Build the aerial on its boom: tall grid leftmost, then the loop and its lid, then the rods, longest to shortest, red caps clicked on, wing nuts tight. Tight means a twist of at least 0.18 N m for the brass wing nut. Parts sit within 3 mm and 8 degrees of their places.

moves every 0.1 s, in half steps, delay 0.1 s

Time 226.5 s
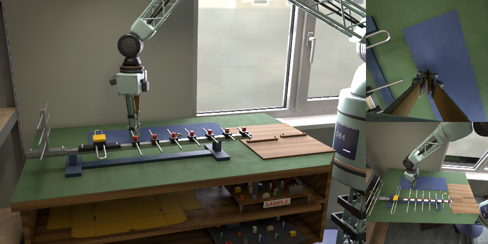C517 R454613580500600500521500598003e541447578

R496450482500484500500
R497442469502470499500
R497442464502462499500
R494452468499464498500
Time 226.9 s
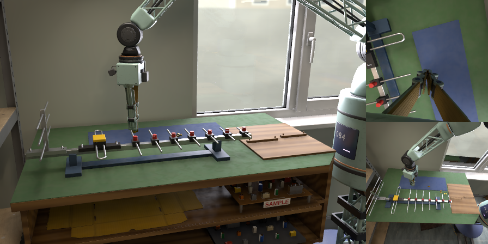C517 R454602577499600500508500600003e544441576

R494466472499472498500
R496474471499482498500
R497480469500484500500
R496490471500478500500
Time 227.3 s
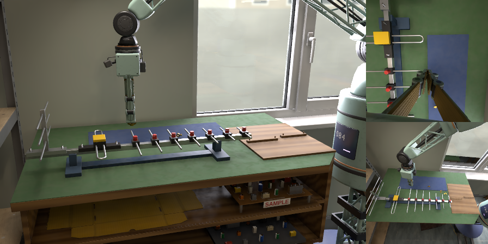C517 R453593570500600500487500599003e547437571

R495496465500466500500
R492496455498452501500
R492494444498448501500
R492496440500452500500
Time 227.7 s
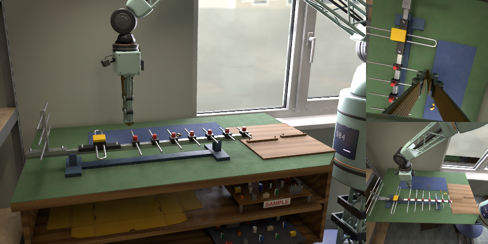C517 R452591562500600500463500593003e547437567

R493498446500458500500
R493496457498466501500
R493496461498464501500
R494496459498456501500
